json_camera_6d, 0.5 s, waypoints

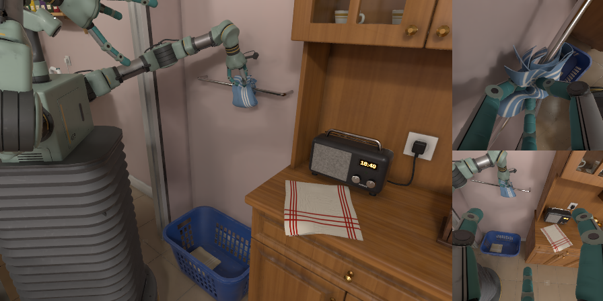R -221 -287 660, 62 11 77, 59 58 -56, 142, tips 0 -82 147, 71 41 147, -71 41 147. L 74 -312 1314, 28 72 64, 34 55 -76, 19, tips 0 23 144, 10 -4 147, -18 -5 143. Camera 1400, 0 -90 -43
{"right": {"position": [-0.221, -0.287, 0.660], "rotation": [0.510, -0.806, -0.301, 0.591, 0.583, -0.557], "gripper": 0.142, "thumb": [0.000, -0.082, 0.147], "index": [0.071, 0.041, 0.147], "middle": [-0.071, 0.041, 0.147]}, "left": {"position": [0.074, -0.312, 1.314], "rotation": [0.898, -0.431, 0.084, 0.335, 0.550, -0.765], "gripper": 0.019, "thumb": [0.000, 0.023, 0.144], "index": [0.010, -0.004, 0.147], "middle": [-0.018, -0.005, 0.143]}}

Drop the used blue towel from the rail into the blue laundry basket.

{"right": {"position": [-0.219, -0.287, 0.662], "rotation": [0.510, -0.806, -0.300, 0.591, 0.582, -0.558], "gripper": 0.142, "thumb": [0.000, -0.082, 0.147], "index": [0.071, 0.041, 0.147], "middle": [-0.071, 0.041, 0.147]}, "left": {"position": [0.069, -0.348, 1.292], "rotation": [0.888, -0.454, 0.074, 0.349, 0.561, -0.751], "gripper": 0.022, "thumb": [0.000, -0.003, 0.131], "index": [-0.031, 0.018, 0.109], "middle": [0.016, 0.009, 0.119]}}
